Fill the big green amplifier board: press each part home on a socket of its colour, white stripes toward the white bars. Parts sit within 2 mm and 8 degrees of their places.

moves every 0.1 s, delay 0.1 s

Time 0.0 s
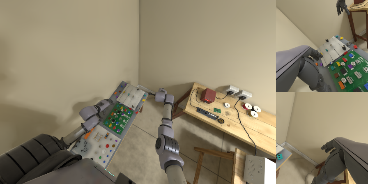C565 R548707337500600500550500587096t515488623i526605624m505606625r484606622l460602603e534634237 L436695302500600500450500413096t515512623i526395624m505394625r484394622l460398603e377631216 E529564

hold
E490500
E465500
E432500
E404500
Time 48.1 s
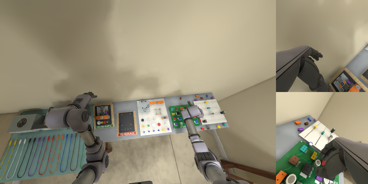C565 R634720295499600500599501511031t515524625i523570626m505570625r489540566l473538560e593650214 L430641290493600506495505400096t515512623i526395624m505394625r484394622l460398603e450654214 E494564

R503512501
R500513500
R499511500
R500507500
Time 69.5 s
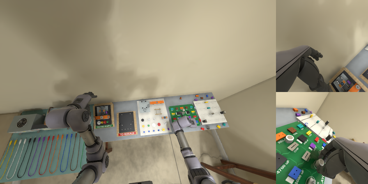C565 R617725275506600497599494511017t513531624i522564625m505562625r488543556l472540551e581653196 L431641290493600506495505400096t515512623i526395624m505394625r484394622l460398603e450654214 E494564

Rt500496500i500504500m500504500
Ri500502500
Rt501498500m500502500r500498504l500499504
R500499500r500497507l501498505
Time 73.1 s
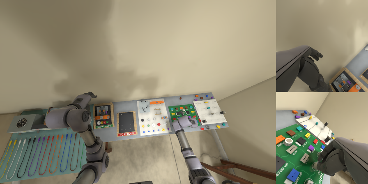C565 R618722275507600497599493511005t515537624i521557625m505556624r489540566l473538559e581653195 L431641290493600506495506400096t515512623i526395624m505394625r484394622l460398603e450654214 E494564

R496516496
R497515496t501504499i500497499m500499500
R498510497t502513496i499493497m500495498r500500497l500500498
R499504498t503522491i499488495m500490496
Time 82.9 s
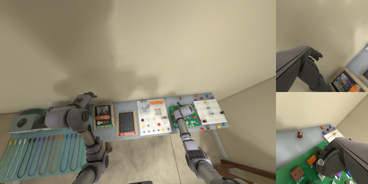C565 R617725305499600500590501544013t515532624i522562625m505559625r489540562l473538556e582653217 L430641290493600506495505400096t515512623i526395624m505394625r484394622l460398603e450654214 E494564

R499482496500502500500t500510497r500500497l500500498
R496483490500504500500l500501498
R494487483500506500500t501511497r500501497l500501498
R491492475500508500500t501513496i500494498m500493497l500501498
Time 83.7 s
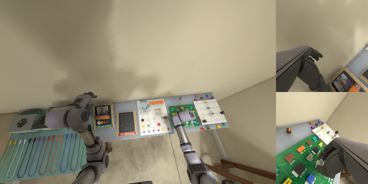C565 R610716287500600501596500527013t515532624i522561625m505559625r488542556l472539551e581654201 L430641290493600506495505400096t515512623i526395624m505394625r484394622l460398603e450654214 E494564

R489502469499509500500
R491504477500507500500
R494507485500506500500t501514496i500494498m500493497
R496510491500505500500t501511497i500495499m500494498
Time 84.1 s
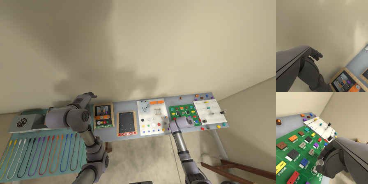C565 R605718274500600501599500513013t515532624i522561625m505559625r488543556l472540551e575653190 L431641290493600506495505400096t515512623i526395624m505394625r484394622l460398603e450654214 E494564

R499511497
R500509499
R500505500
hold
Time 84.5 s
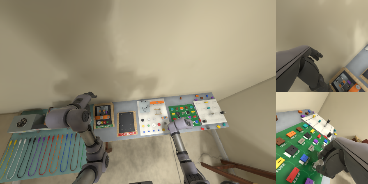C565 R605721273500600501599500511014t515532624i522562625m505559626r488543556l472540551e574653190 L431641290493600506495505400096t515512623i526395624m505394625r484394622l460398603e450654214 E494564

hold
hold
R499501501498500497500t501517495i499491497m500491496
R499503501496500494500t502520493i499489496m500489495
R498504501497500495500t502521493i499488496m500488495
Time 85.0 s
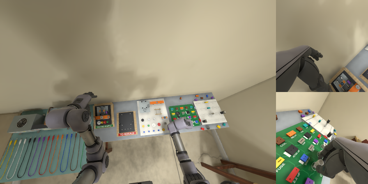C565 R605722273503600499599497511013t515532624i522561625m505559626r488543556l472540551e572654192 L431641290493600506495505400096t515512623i526395624m505394625r484394622l460398603e450654214 E494564

R500504500
R501504500
R500505500
R500505500
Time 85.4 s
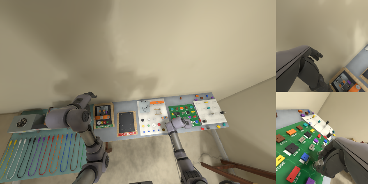C565 R605723273506600497599494511013t515532624i522560625m505558626r488543556l472540551e571654193 L431641290493600506495505400096t515512623i526395624m505394625r484394622l460398603e450654214 E494564

R500505500
R500503500
Rt502523491m500488494
Rt503526490i499487495m500487493
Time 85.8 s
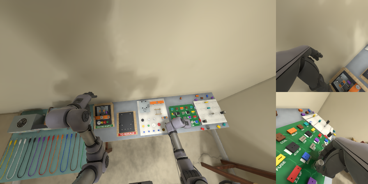C565 R605725273506600497599494511013t515532624i522560625m505558626r488543556l472540551e571654194 L431641290493600506495505400096t515512623i526395624m505394625r484394622l460398603e450654214 E494564

Rt503529488i499486494m500485492
Rt502523492i499489496m500488495
Rt501508498i500496499m500496499
Rt501500500i500501500m500501500
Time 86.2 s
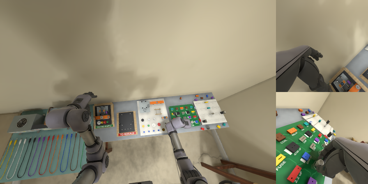C565 R605725274506600497599494511012t514532624i522560625m505558626r488543556l472540551e571654194 L431641290493600506495505400096t515512623i526395624m505394625r484394622l460398603e450654214 E494564

Rt500499500i500501500
Ri500501500
Rt500499500m500501500
Rt500497500i500503500m500503500
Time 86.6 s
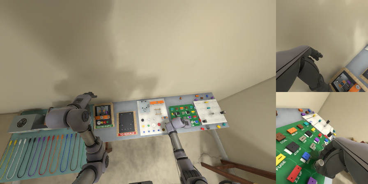C565 R605725273506600497599494511016t514530624i522562625m505560626r488543556l472540551e571654194 L431641290493600506495505400096t515512623i526395624m505394625r484394622l460398603e450654214 E494564

Rt500495500i501505500m500507500r500499503l500499502
Rm500507499r500498506l500498505
Rt501499500i500502500m500504499r500497506l501498505
R500499500m500501500r500499506l500499505
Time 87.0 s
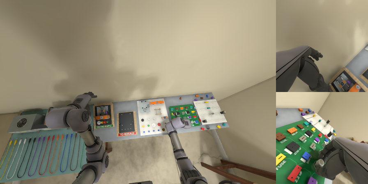C565 R605725273506600497599494511026t514526624i522567625m505566626r488541559l473539553e571654194 L431641290493600506495505400096t515512623i526395624m505394625r484394622l460398603e450654214 E494564

R500495500r500500504l500500504
R500491501t500501500m500499500r500500503
R500491501r500500502
R500492501
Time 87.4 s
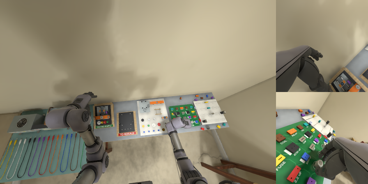C565 R605723274506600497599494511026t515527624i522567625m505567625r489540565l473538559e571654193 L431641290493600506495505400096t515512623i526395624m505394625r484394622l460398603e450654214 E494564

R500495500
hold
hold
hold
Rt500503500i500497500m500496500
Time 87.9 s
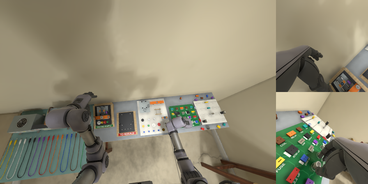C565 R605721274506600497599494511025t515527624i522567625m505567625r489540566l473538559e571654193 L430641290493600506495505400096t515512623i526395624m505394625r484394622l460398603e450654214 E494564

Rt500507500i499493500m500495500
Rt500505500i500495500m500495500
Rt500504500i500495500m500495500
Rt500504500i500495500m500495500
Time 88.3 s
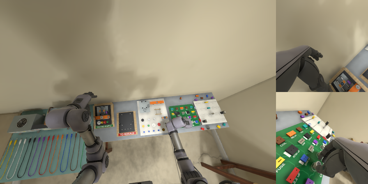C565 R605721274506600497599494511014t515532624i522561625m505562625r489540566l473538559e571654193 L431641290493600506495505400096t515512623i526395624m505394625r484394622l460398603e450654214 E494564

Rt500504500
Rt501513496i499493498m500494497r500500499l500500499
Rt500501500i500499500m500499500r500500501l500499500
Rr500500501
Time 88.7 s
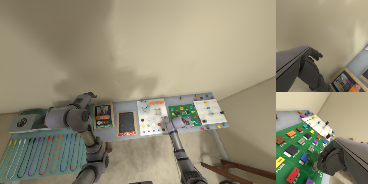C565 R605721274506600497599494511000t516541623i521555625m505555624r489540566l473538559e571654193 L431641290493600506495505400096t515512623i526395624m505394625r484394622l460398603e450654214 E494564

Rl500500501
hold
Rr500500499
R500501500
R500502500
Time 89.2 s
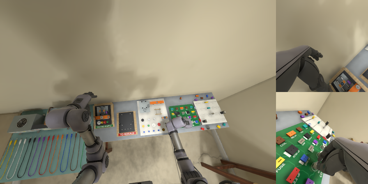C565 R605721274506600497599494511005t515537624i521557625m505557625r489540566l473538560e571654193 L431641290493600506495505400096t515512623i526395624m505394625r484394622l460398603e450654214 E494564

R500504500
R499506499
R498508498
R498511497500500501500t500501500
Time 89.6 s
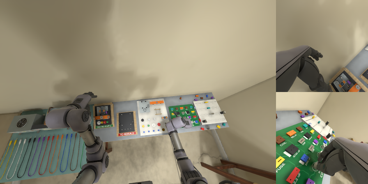C565 R605722274507600497599494511005t515536624i521557625m505556624r489540566l473538560e571654193 L431641290493600506495506400096t515512623i526395624m505394625r484394622l460398603e450654214 E494564

R497513496m500501501
R496516495
R496514495m500501502
R498509496
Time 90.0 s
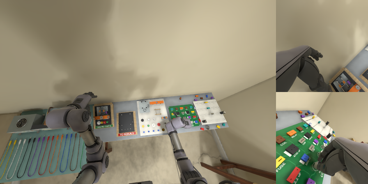C565 R605722274507600498599494512005t515537624i521557625m505557624r489540566l473538560e571654193 L431641290493600506495506400096t515512623i526395624m505394625r484394622l460398603e450654213 E494564

R499504498m500501503
R499499499
R500497500t501499501
Rt500499500
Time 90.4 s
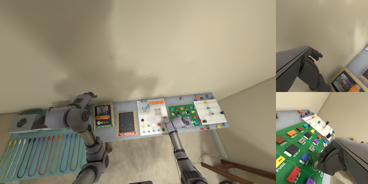C565 R605721274506600497599494511005t515537624i521557626m505557626r489540566l473538560e571654193 L430641290493600506495505400096t515512623i526395624m505394625r484394622l460398603e450654214 E494564

hold
Rm500499499
hold
Rt500497500i500503500m500502499
Rt500494500i501506500m500506499
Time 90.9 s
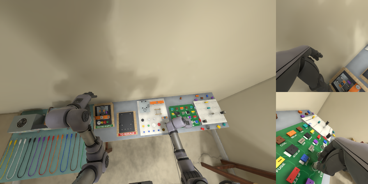C565 R605721274506600497599495511006t515536624i521557625m505557626r489540566l473538560e572654193 L431641290493600506495505400096t515512623i526395624m505394625r484394622l460398603e450654214 E494564

Rt500491500i501509500m500509500
Rm500507500
hold
Rt500499500
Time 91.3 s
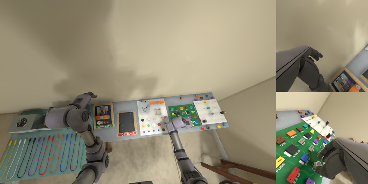C565 R605721274506600497599494511024t515527624i522566625m505566625r489540566l473538560e572654193 L431641290493600506495505400096t515512623i526395624m505394625r484394622l460398603e450654214 E494564

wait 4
R500502500
R500505500
R500507500
R500507500
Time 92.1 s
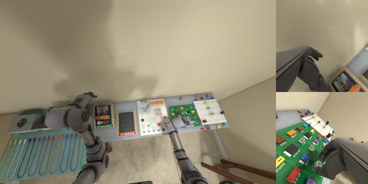C565 R605722274506600497599494511024t515527624i522566625m505566625r489540566l473538560e572654193 L431641290493600506495505400096t515512623i526395624m505394625r484394622l460398603e450654214 E494564

R500506500
hold
hold
hold
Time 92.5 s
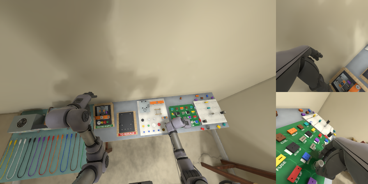C565 R605725274506600497599494511024t515527624i522566625m505566625r489540566l473538560e571654194 L431641290493600506495505400096t515512623i526395624m505394625r484394622l460398603e450654214 E494564

Rt500504500i500496500m500497500
Rt500505500i499495500m500495500
Rt500505500i499494500m500495500
Rt500499500i499494500m500495500
Rt500501500i500498500m500499500
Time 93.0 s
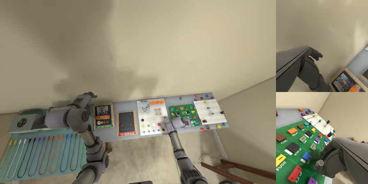C565 R605725274506600497599494511017t515530625i522561626m505562626r489540566l473538560e571654194 L431641290493600506495505400096t515512623i526395624m505394625r484394622l460398603e450654214 E494564

Rt501513497i500494498m500495498r500500499l500500499
Rt503525491i499490495m500490495r500500497l500500497
Rt503524491i499489496
Rt502521492r500500497l500500497
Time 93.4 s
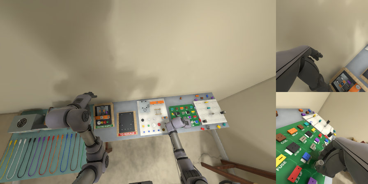C565 R605725274506600497599495511013t515533624i522560625m505561625r489540563l473538557e571654194 L430641290493600506495505400096t515512623i526395624m505394625r484394622l460398603e450654214 E494564

R500498500r500500497l500500498
R500497500l500500498
Rt502521492i499488496m500489495r500500497l500500498
Rt503524490i499487495m500488494l500501498
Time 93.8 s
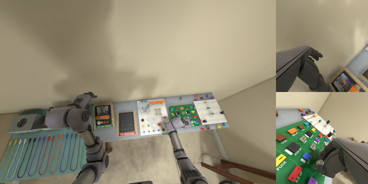C565 R605724274506600497599495511013t515533624i522560626m505561625r489540560l473538555e571654194 L430641290493600506495505400096t515512623i526395624m505394625r484394622l460398603e450654214 E494564

Rt503527489i499485494m500486493r500501497l500501498
Rt503528488i499484494l500501498
Rt501515495i499492497m500493497r500500499l500500499
Rt500500499i500501500m500500501r500499502l500499501
Rt500499500m500501500r500499502
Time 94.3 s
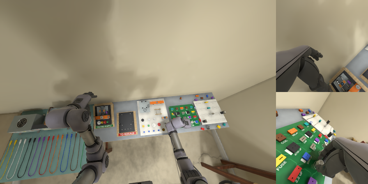C565 R605724274506600497599494511014t515532624i522561626m505562626r488540558l473538553e571654194 L430641290493600506495505400096t515512623i526395624m505394625r484394622l460398603e450654214 E494564

Ri500501500
Rt501500500m500501499
Rt500500499i500501500
Rt500496500i500505500m500505500
Rt500493500i501506500m500505500r500500503l500500503
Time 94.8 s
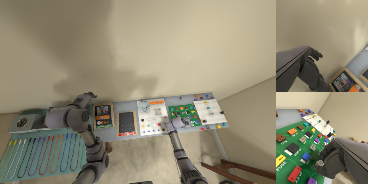C565 R605724274506600497599494511018t515530624i522563626m505564625r489540559l473538554e571654194 L430641290493600506495505400096t515512623i526395624m505394625r484394622l460398603e450654214 E494564

Rt500495501r500500505l500500504
Rt500498500r500500505l500500504
R500497500r500500504l500500503
R500492500t500501500
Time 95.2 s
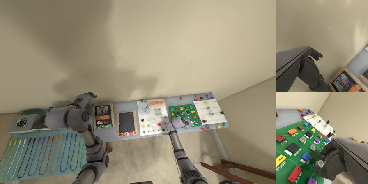C565 R605723274506600497599494511029t515525624i522568626m505568625r489540565l473538558e571654194 L430641290493600506495505400096t515512623i526395624m505394625r484394622l460398603e450654214 E494564

R501486500
R501481501499498501500
R503480503498496502500
R505483507498493503500
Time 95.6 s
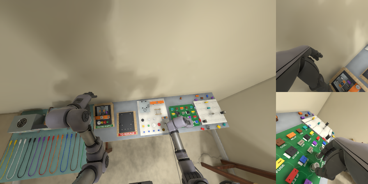C565 R605717274505600496599496513028t515525624i522568626m505568625r489540566l473538559e572654192 L430641290493600506495505400096t515512623i526395624m505394625r484394622l460398603e450654214 E494564

R508488511497490504500
R510494513496488505500
R510498513496488505500
R508502510497491504500
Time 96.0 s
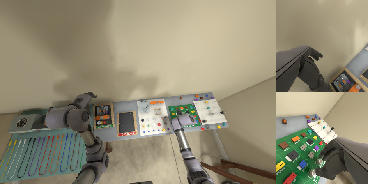C565 R609713279499600492596503529028t515525624i522568626m505568625r489540566l473538559e579653193 L431641290493600506495505400096t515512623i526395624m505394625r484394622l460398603e450654214 E494564

R504503505498494503500
hold
hold
hold
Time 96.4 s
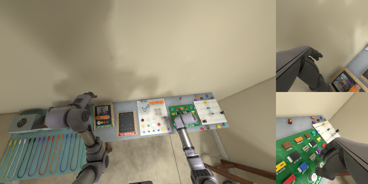C565 R610713281496599489593507536028t515525624i522568626m505568625r489540566l473538559e584652195 L430641290493600506495505400096t515512623i526395624m505394625r484394622l460398603e450654214 E494564

hold
hold
hold
R500501500
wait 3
B498498501
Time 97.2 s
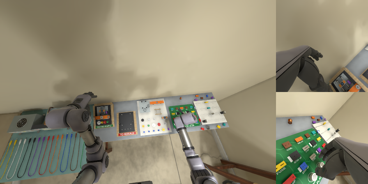C565 R610714281496599489593507536028t515525624i522568626m505568625r489540566l473538559e584652195 L431641290493600506495505400096t515512623i526395624m505394625r484394622l460398603e450654214 E494564

B495494505
B489487510
B483480516
R501500499 B478474522
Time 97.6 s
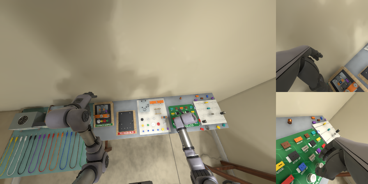C564 R606712284496599489593507536028t515525624i522568626m505568625r489540566l473538559e578650199 L426639293493600506495506400096t515512623i526395624m505394625r484394622l460398603e445652218 E494564

B474469526
B470463530
B466458534
B463454537
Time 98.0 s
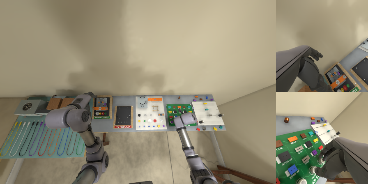C564 R607710280497599489593507536028t515525624i522568626m505568625r489540566l473538559e579648196 L428637288493600506496505400096t515512623i526395624m505394625r484394622l460398603e446649214 E494564

B461451540
B460450542
B458448543
B456446544
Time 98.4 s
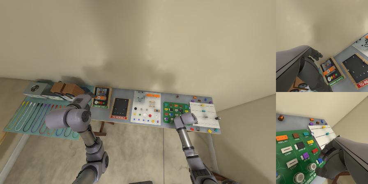C564 R608715285497599489592507538028t515525624i522568626m505568625r489540566l473538559e580653200 L428642290493600506497506400096t515512623i526395624m505394625r484394622l460398603e447654218 E494564

B457446544
B458447543
B460449541
B463454538
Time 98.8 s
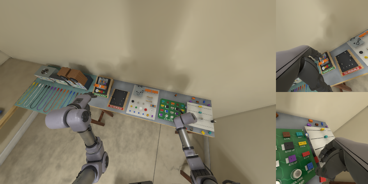C565 R615712284497599489592507539028t515525624i522568626m505568625r489540566l473538559e591651198 L435640286493600506499505400096t515512623i526395624m505394625r484394622l460398603e457652211 E494564

B466458535
B468461532
B472466528
B476471524
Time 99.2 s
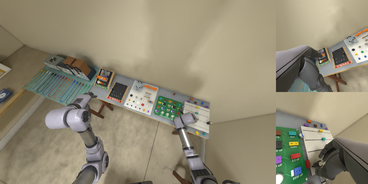C563 R609713291497599489593507536028t515525624i522568626m505568625r489540566l473538559e581651206 L430640299493600506495506400096t515512623i526395624m505394625r484394622l460398603e448652225 E494564

B481478518
B487484513
B493491508
hold
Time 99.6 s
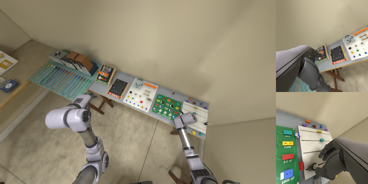C565 R610712285497599489593507536028t515525624i522568626m505568625r489540566l473538559e583651200 L430640293493600506495505400096t515512623i526395624m505394625r484394622l460398603e450652218 E494564

hold
hold
hold
hold
hold
